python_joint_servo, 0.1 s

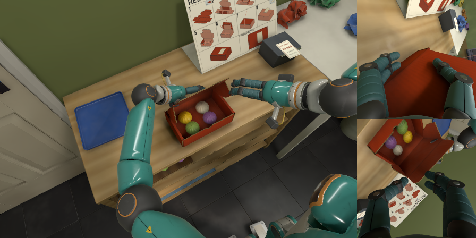R joints 87 43 -64 128 36 -84 42, 479 25 1046, 73 33 -60, 20 73 66, 34, tips 0 -26 145, 12 25 147, -12 25 147. L joints 69 43 -49 60 -68 58 -101, 631 97 893, 19 -76 -63, -45 -63 63, 68, tips 0 43 146, 12 -42 147, -12 -42 147. Torso joints 470. Base. Camera 223 304 1531, 46 -16 -88, -41 -91 -5
right.servo_j([1.525, 0.749, -1.118, 2.238, 0.637, -1.474, 0.736])
right.gripper.move(0.034)
right.move_thumb(0.000, -0.026, 0.145)
right.move_index(0.012, 0.025, 0.147)
right.move_middle(-0.012, 0.025, 0.147)
left.servo_j([1.199, 0.745, -0.860, 1.047, -1.181, 1.016, -1.754])
left.gripper.move(0.068)
left.move_thumb(0.000, 0.043, 0.146)
left.move_index(0.012, -0.042, 0.147)
left.move_middle(-0.012, -0.042, 0.147)
torso.move(0.470)
base.move(0.000, 0.000, 0.000)

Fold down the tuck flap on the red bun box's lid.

right.servo_j([1.484, 0.715, -1.088, 2.228, 0.575, -1.459, 0.856])
right.move_index(0.012, 0.024, 0.147)
left.servo_j([1.201, 0.750, -0.859, 1.057, -1.183, 1.014, -1.749])
left.gripper.move(0.067)
left.move_thumb(0.000, 0.042, 0.146)
left.move_index(0.012, -0.041, 0.147)
torso.move(0.469)
